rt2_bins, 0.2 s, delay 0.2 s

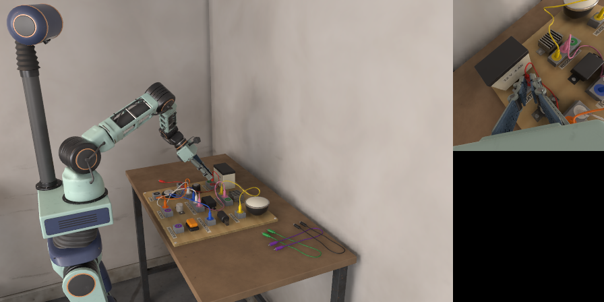R 598 292 81, 55 -32 -77, -50 -86 1, 10. Base. Camera -58 -1404 873, 38 86 -35, 91 -41 -1

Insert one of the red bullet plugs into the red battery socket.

0 128 128 124 128 127 128 255 128 128 128
